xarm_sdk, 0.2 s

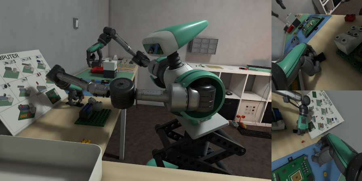R 559 -266 188, -1 0 -100, 91 42 -1, 25, tips 15 19 124, 15 74 125, 6 44 74, -10 40 66, -21 39 60. L 637 -92 3, -2 -5 -100, 46 89 -5, 8, tips 17 -30 107, 18 -63 109, 6 -43 74, -10 -40 66, -21 -39 60. Base. Camera 464 778 379, -15 -94 -31, -99 14 6
right.set_servo_cartesian([558.8, -266.0, 188.0, -179.7, -0.4, 114.8])
right.set_gripper_position(217)
right.move_thumb(15.0, 19.3, 124.0)
right.move_index(15.3, 74.0, 125.2)
right.move_middle(6.5, 43.6, 74.0)
right.move_ring(-9.9, 39.9, 66.1)
right.move_little(-21.5, 38.6, 60.0)
left.set_servo_cartesian([637.1, -92.0, 2.8, -177.1, 0.2, 152.9])
left.set_gripper_position(74)
left.move_thumb(17.3, -30.0, 106.8)
left.move_index(17.5, -63.3, 108.6)
left.move_middle(6.2, -43.4, 73.9)
left.move_ring(-10.0, -40.2, 66.0)
left.move_little(-20.9, -38.8, 59.6)
base.move(0.0, 0.0, 0.0)

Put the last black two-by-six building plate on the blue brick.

right.set_servo_cartesian([559.6, -266.2, 187.6, -179.6, -0.4, 114.8])
right.set_gripper_position(213)
right.move_thumb(15.2, 19.4, 124.0)
right.move_index(15.4, 74.5, 125.1)
right.move_middle(6.5, 43.5, 73.3)
right.move_ring(-9.9, 40.1, 65.7)
right.move_little(-21.2, 38.6, 60.1)
left.set_servo_cartesian([637.5, -92.1, -0.3, -177.1, 0.1, 152.9])
left.set_gripper_position(0)
left.move_thumb(18.3, -38.0, 102.8)
left.move_index(19.5, -56.3, 103.6)
left.move_middle(6.2, -43.4, 70.9)
left.move_ring(-10.0, -40.2, 63.0)
left.move_little(-20.9, -38.8, 56.6)
base.move(0.1, 0.0, 0.0)
